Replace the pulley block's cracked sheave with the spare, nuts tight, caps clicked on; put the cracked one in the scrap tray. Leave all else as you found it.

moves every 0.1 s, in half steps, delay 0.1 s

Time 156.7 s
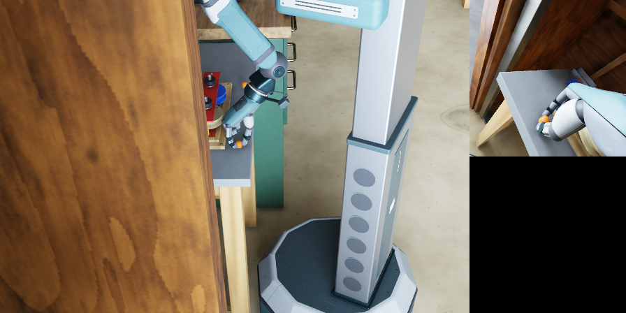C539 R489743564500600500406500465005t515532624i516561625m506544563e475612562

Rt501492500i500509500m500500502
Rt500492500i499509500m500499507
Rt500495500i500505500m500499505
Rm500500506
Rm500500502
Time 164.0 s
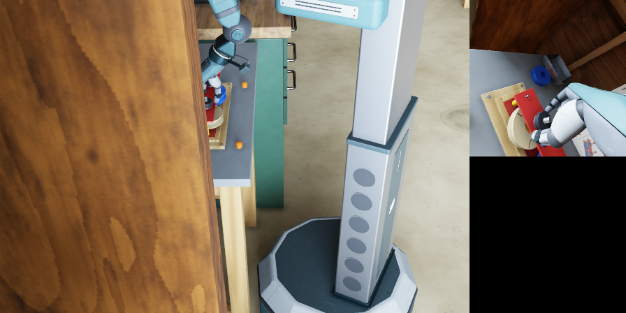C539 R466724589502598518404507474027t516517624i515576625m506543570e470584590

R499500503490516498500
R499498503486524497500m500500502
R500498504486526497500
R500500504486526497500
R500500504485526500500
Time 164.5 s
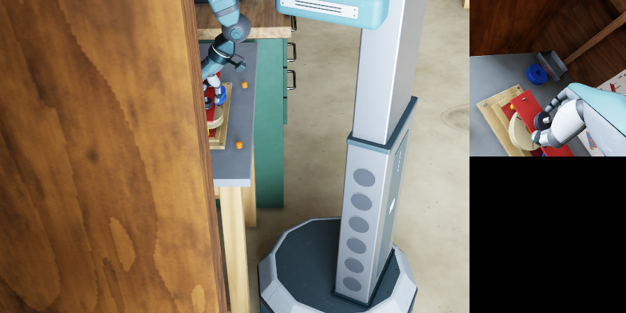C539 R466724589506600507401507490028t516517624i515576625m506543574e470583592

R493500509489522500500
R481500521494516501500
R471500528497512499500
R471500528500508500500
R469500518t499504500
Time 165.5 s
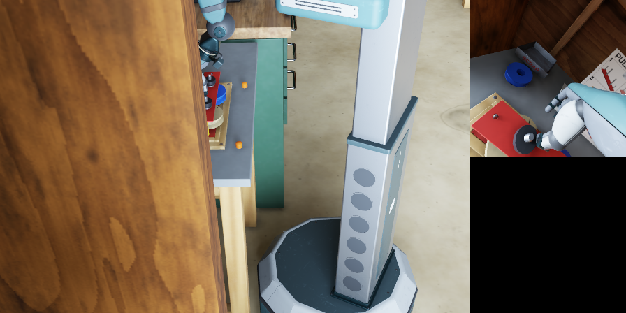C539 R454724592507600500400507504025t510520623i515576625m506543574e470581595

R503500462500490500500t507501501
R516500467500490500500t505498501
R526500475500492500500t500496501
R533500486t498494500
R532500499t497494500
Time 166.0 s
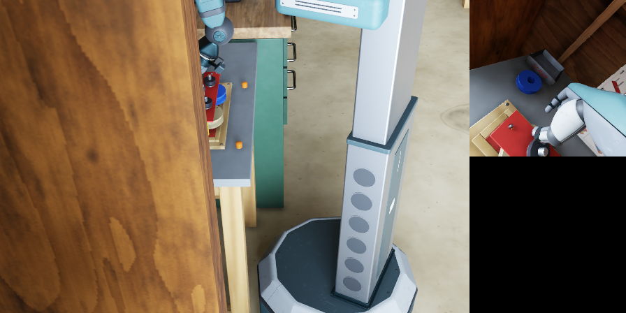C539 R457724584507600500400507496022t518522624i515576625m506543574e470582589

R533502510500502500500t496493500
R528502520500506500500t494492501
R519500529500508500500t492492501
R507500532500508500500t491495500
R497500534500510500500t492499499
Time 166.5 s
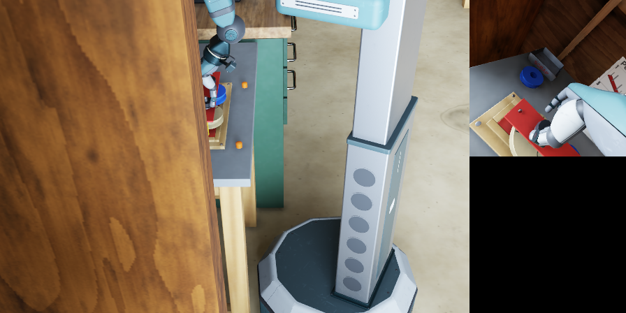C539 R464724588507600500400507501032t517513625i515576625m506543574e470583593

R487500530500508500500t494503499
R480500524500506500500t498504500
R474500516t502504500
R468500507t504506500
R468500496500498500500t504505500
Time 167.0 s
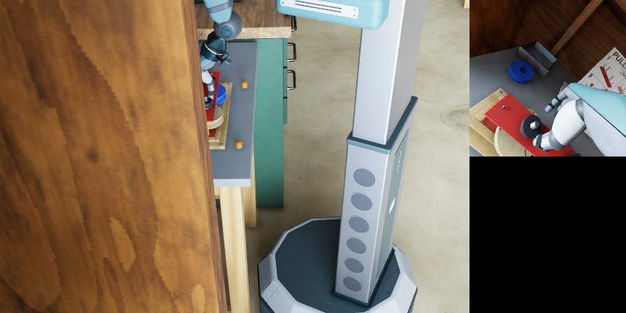C539 R459724594507600500400507506031t510513624i515576625m506543574e470582597

R469498483500496500500t506506500
R477498473501492502500t507507500
R491500465500490500500t509505500
R506502463500490500500t509501501
R517500469500492500500t507497501
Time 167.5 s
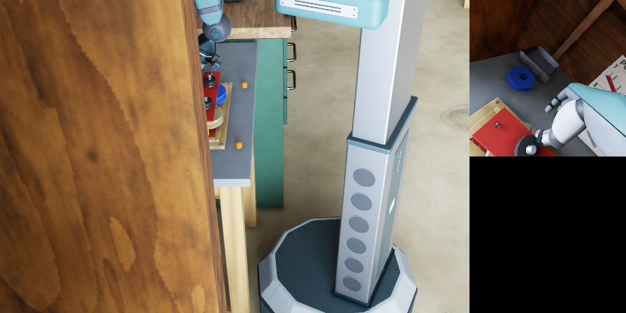C539 R454724588507600500400507500022t514523623i515576625m506543574e470581591

R527500477500494500500t504496501
R531500487t501495500
R534502498t499494501
R530500509500502500500t497494500
R532500519500506500500t496494500
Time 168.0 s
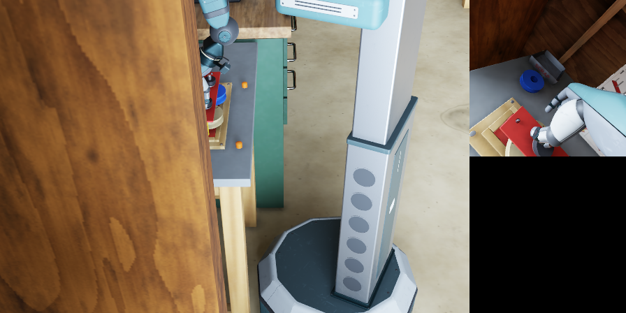C539 R460724585507600500400507496024t521520624i515576625m506543574e470582589

R531500526500508500500t494495500
R526500524500508500500t493497500
hold
R503502503t499502500
hold
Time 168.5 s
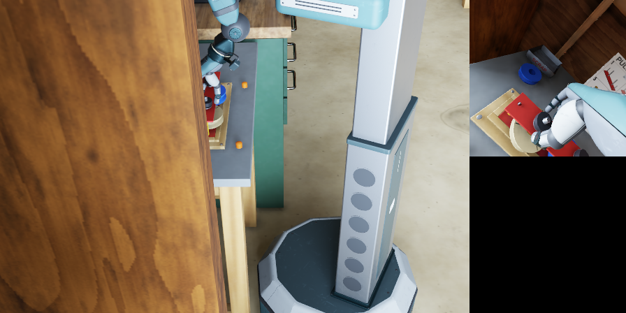C539 R466724589507600500400507501030t515515624i515576625m506543574e470583593

hold
hold
hold
hold
hold
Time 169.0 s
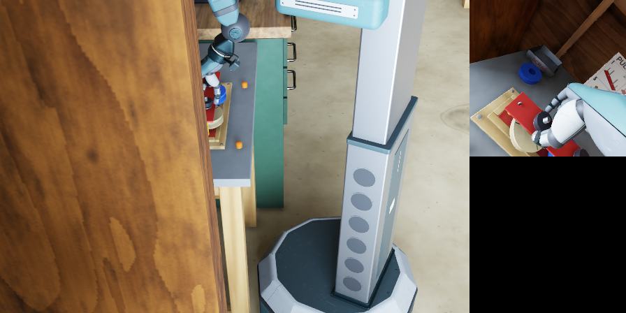C539 R466724589507600500400507501028t515517624i515576625m506543574e470584593

R488498514500504500500
R476496526500506500500
R471496528500508500500
R470498522t500503500
R466498512t500506500
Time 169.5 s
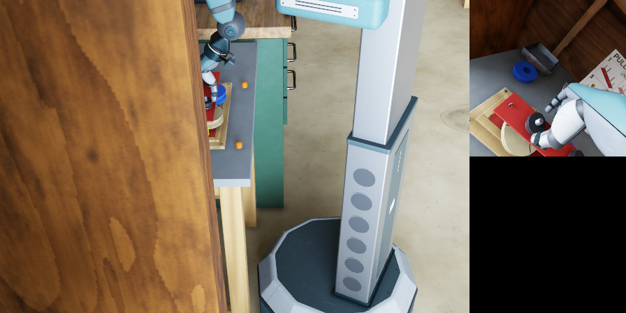C539 R462723593508600499400508506033t514512625i515576625m506543574e470582597

R464498502t501508499
R465498489501496502500t503509499
R471500478501494502500t506509499
R482500469500492500500t508507500
R497500462500490500500t508503501
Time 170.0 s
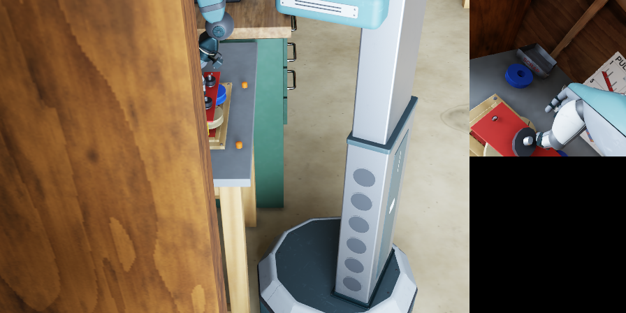C539 R454723592507600500400507503023t511521623i515576625m506543574e470581594

R511500465500490500500t507499501
R520500472500492500500t502496501
R527500482t499495500
R534500492t497493501
R535500505500502500500t496492500
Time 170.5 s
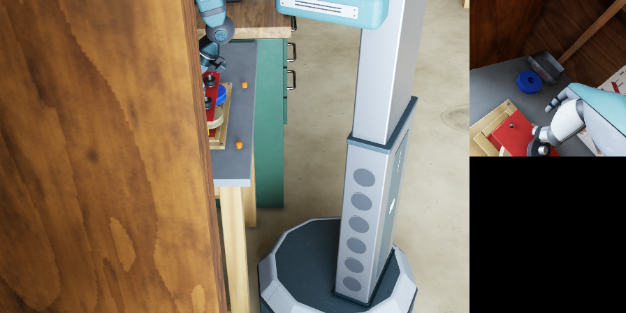C539 R458723585507600501400507496021t519524624i515576625m506543574e470581589

R532502514500504500500t494490501
R524502525500506500500t493490501
R515500530500508500500t490492500
R501500532500510500500t491497499
R491500530500510500500t493501499
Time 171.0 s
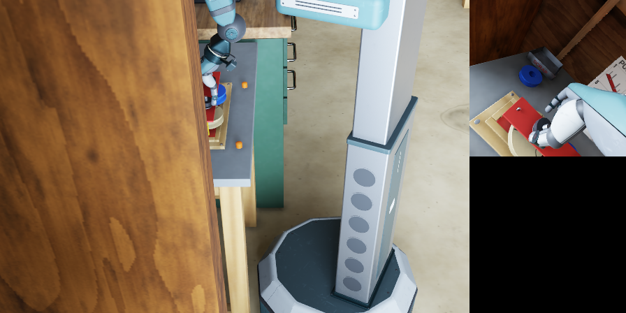C539 R464723590507600500400507501033t515511625i515576625m506543574e470582594

R483500527500508500500t497503500
R476500519t499504500
R470500511t501505500
R468500503t503505500
R469498489500496500500t504506500
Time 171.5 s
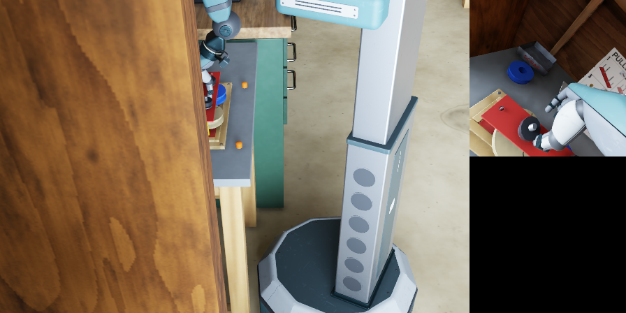C539 R458723594507600500400507506032t509513624i515576625m506543574e470582597

R473498477500494500500t505506500
R484500468500492500500t507506500
R498500464500490500500t508503501
R512500467500490500500t508500501
R524502470500492500500t507497501
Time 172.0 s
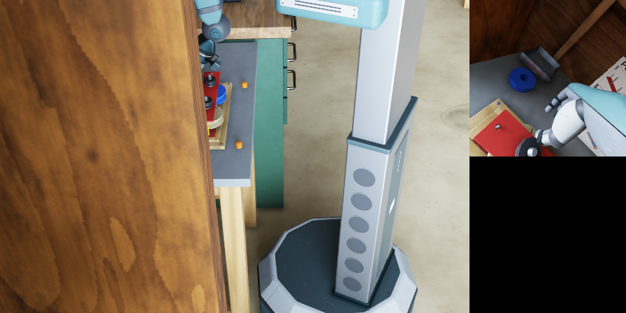C539 R454723588507600500400507499022t514522624i515576625m506543574e470581591

R531502480t504496500
R534500492500498500500t501495500
R533500505500502500500t498494500
R529500516500504500500t497495500
R523500523500506500500t495494501
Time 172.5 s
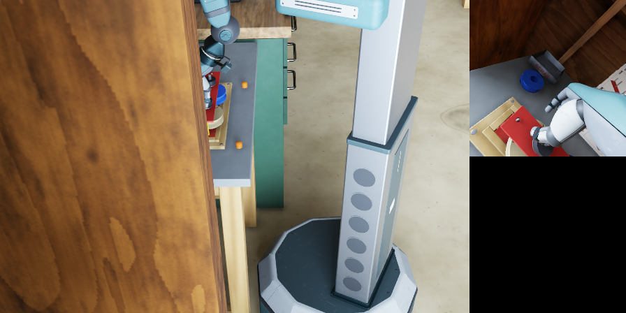C539 R461723585507600500400507497025t521520624i515576625m506543574e470582590

R515500529500508500500t493495501
R503500532500510500500t491498500
R492500532500510500500t492501500
R481500528500508500500t493503499
R473500523501506502500t495505499
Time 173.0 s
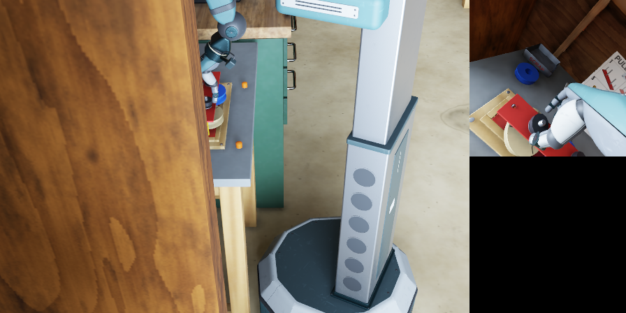C539 R463723592507600500400507505033t515511625i515576625m506543574e470582596

R468500512501502502500t497507499
R466500502t500508500
R465498489500496500500t503508500
R471498478500494500500t505506500
R482498469500490500500t507505500
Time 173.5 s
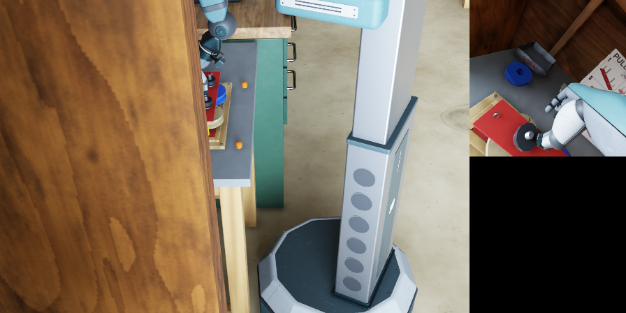C539 R455723593507600500400507505027t509518624i515576625m506543574e470581595

R498500464500490500500t507502500
R511502465500490500500t507499501
R522502471500492500500t506496501
R530500483t503495501
R534500494500498500500t501493501
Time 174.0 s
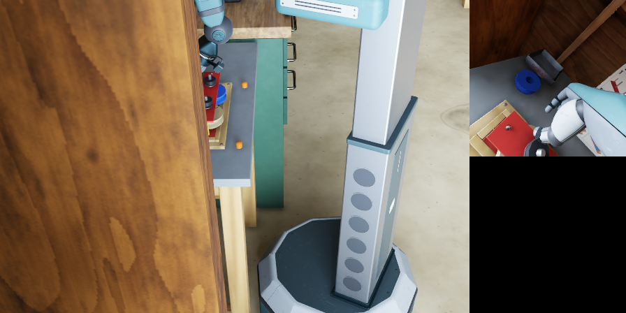C539 R456723585507600501400507496021t518524624i515576625m506543574e470581589

R535502505500500500500t499492501
R532502514500504500500t496491500
R532500523500508500500t495492500
R529500527500508500500t493494500
R519500520500506500500t492497500
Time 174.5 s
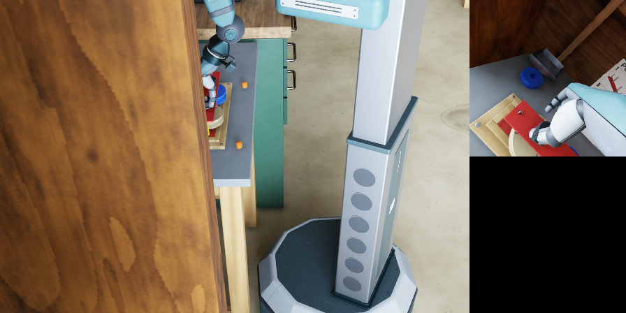C539 R464723588507600500400507500030t519515624i515576625m506543574e470583592

Rt497501500
R502500499t500503500
hold
R497500503
R488498514500504500500t501501500
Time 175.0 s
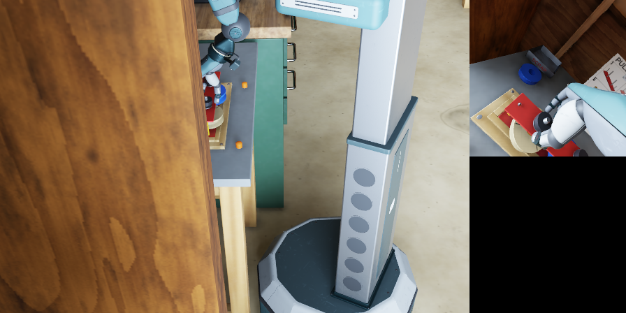C539 R466723589507600500400507501029t515516625i515576625m506543574e470583593

R478496525500508500500
R473496527500508500500t500501500
R468498522
R466498512t500506499
R464498502t501508499
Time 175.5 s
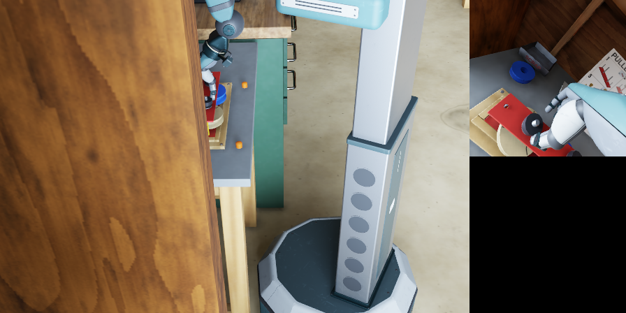C539 R461723594507600500400507506033t513511625i515576625m506543574e471581597

R465500489500498500500t503509499
R471500478500494500500t506509500
R482500469500492500500t508507500
R497500462500490500500t508502501
R511500465500490500500t506499501
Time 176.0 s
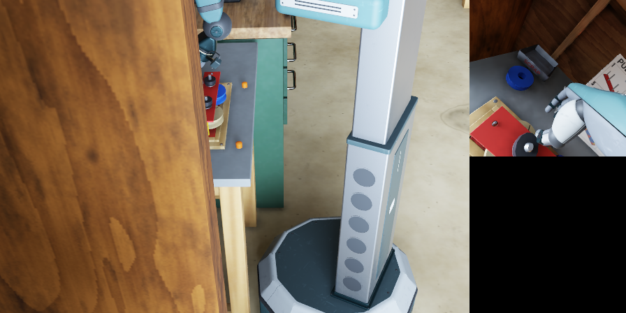C539 R454723590507600500400507501021t514523623i515576625m506543574e471580592

R520500472501492502500t501496501
R530500483t498495500
R534500492500498500500t497493500
R534500503500502500500t496491500
R532502514499504498500t495489501
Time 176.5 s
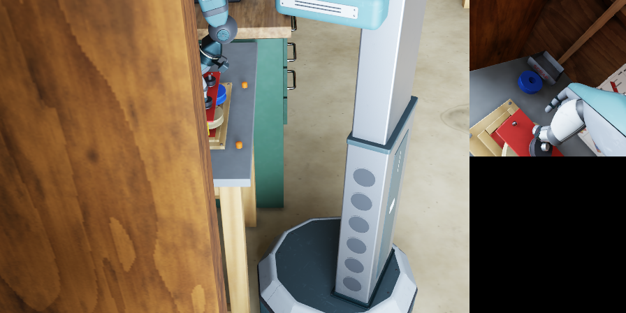C539 R459723585507600501400507496020t520524623i515576625m506543574e470581589

R526502524500506500500t493489501
R515500530500508500500t490491500
R501500532500510500500t490496500
R492500532500510500500t493500500
R483500527500508500500t499504500
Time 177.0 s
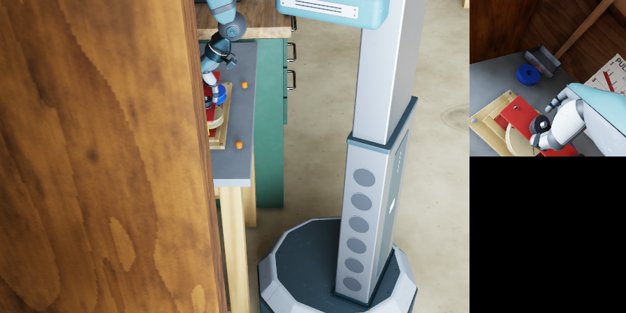C539 R463723591507600500400507503034t512511624i515576625m506543574e470582595

R476500519t503506500
R470498511t504506500
R468498503t505506500
R467498490500496500500t506507500
R473500477500494500500t507508500
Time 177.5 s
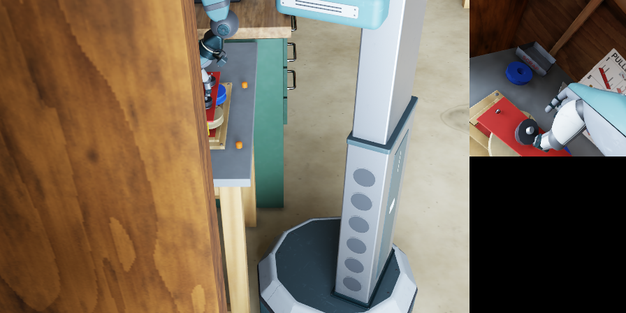C539 R457723594507600500400507506031t510513624i515576625m506543574e471581597

R484500468500492500500t509506500
R498502464500490500500t509502500
R512502467500490500500t507499500
R524500470500492500500t504497500
R529500481t499496500
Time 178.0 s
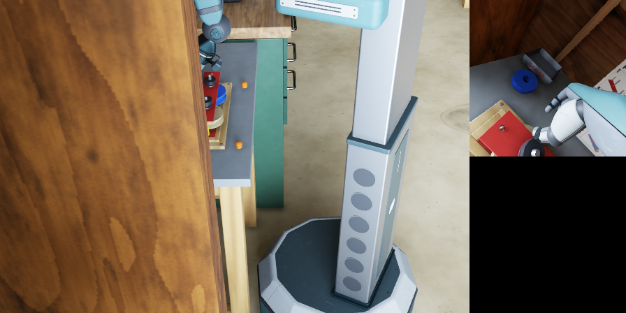C539 R455723586507600501400507497022t519522624i515576625m506543574e471580590

R534500492500498500500t497494501
R533500505500502500500t495494501
R531502515500504500500t494493501
R524502525500506500500t492493500
R515500530500508500500t490494500
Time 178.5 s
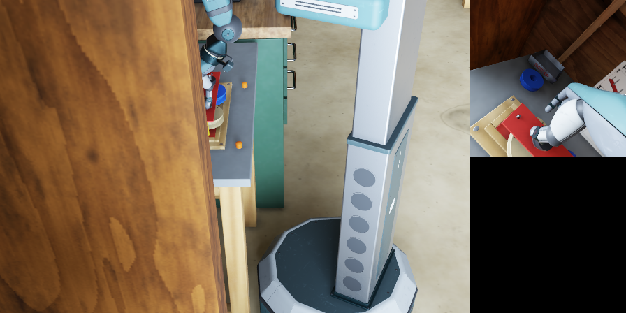C539 R462723586507600500400507498027t521518625i515576625m506543574e470582591

R501500532500510500500t490497500
R491500530500510500500t492501499
R483500527500508500500t496503499
R476500519t501504500
R472498510t504503500
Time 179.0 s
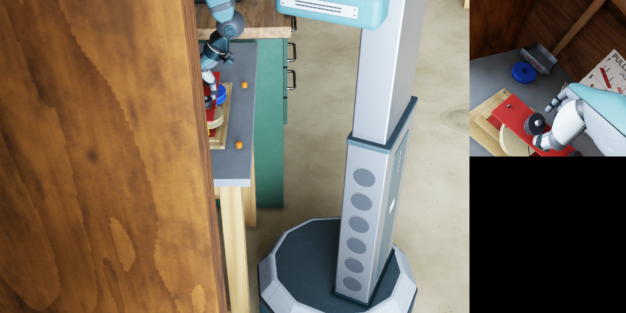C539 R461723594507600499400507506031t510514624i515576625m506543574e470581597

R468498503t505504500
R469500489500496500500t506504500
R475502478500494500500t507504501
R487500469500492500500t507501501
R498500464500490500500t506498501
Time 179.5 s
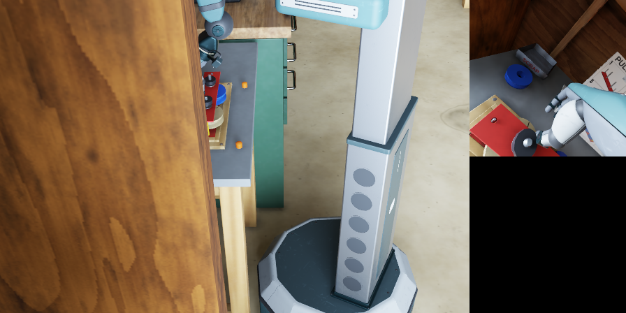C539 R454723591507600500400507503024t514521624i515576625m506543574e471580594

R512500467500490500500
R522500471500492500500t501496500
R529500481t499495500
R534502492500498500500t497494500
R533502505t496495500
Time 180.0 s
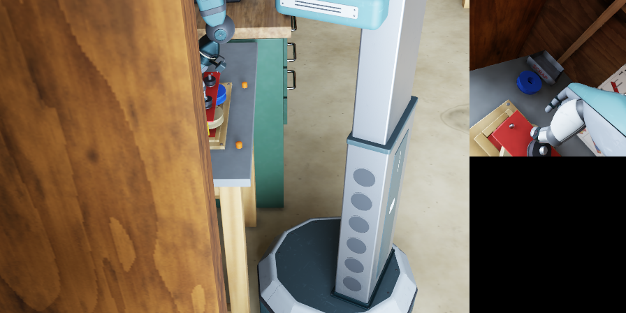C539 R458723585507600500400507496026t520519624i515576625m506543574e470581589

R531500515500504500500t495497500
R527500523500508500500t494499500
R526500526500508500500t494501500
R517500519t495502500
Rt499502500
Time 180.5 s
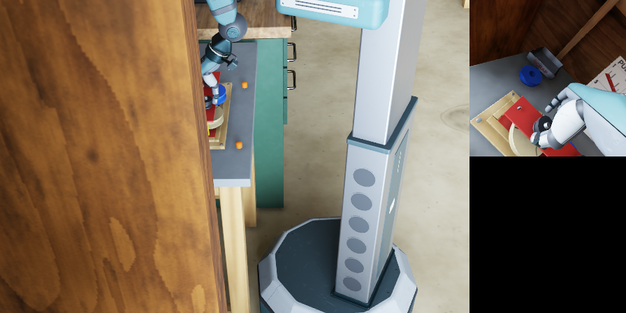C539 R465723589507600500400507501030t514515624i515576625m506543574e470582593

R502500499t501502500
Rt502502500
hold
R501498502500500504500
R503496501500500509500
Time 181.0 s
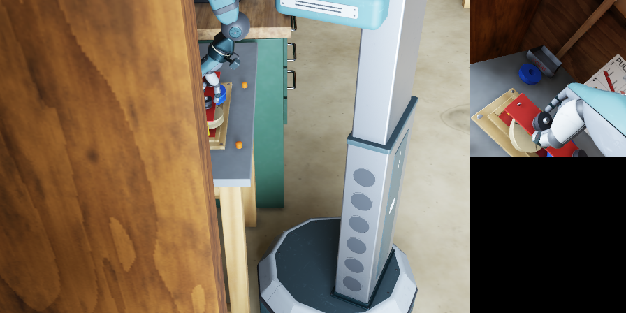C539 R466723589507600500400507501028t515517624i515576625m506543574e470583593

R504496500500500511500
R504496500500500509500
R504498500
hold
hold
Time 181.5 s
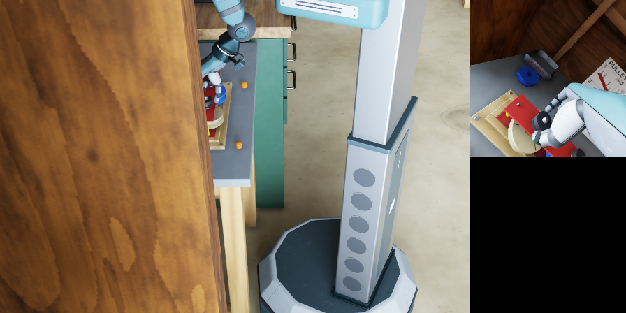C539 R467722589500600500400500501027t515517624i515576625m506543574e470585593

hold
Rt500505500i500495500
hold
Rt500505500i500495500
Rt500505500i500495500
Ri500495500
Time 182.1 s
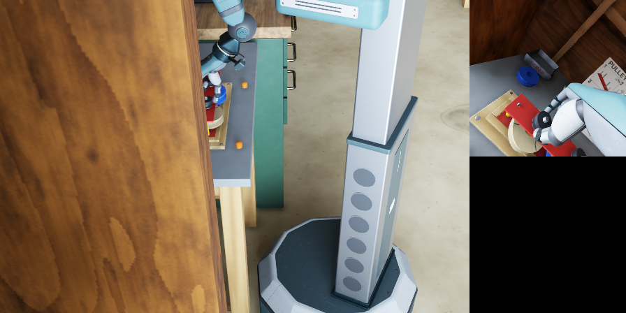C539 R467722589500600500400500501020t515522625i515571625m506543574e470585593

Rt500502500i500498500
Rt500506498i501494498m500500499
Rt501512497i502489497m500500497
Rt501513497i502487497
R500496500t501513497m500500497
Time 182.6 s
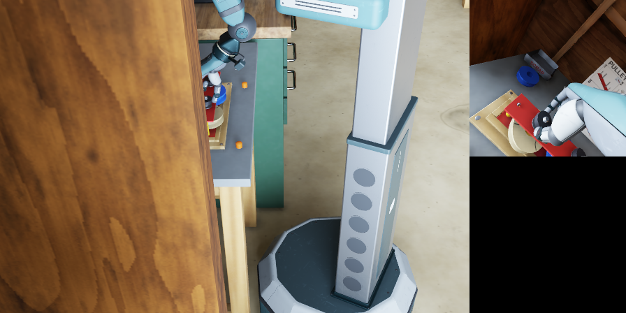C539 R467722589500600500400500501017t515524624i515569625m506543571e470585593

R500494500m500500497
R500494500m500500497
Rm500500497
hold
Rm500500497
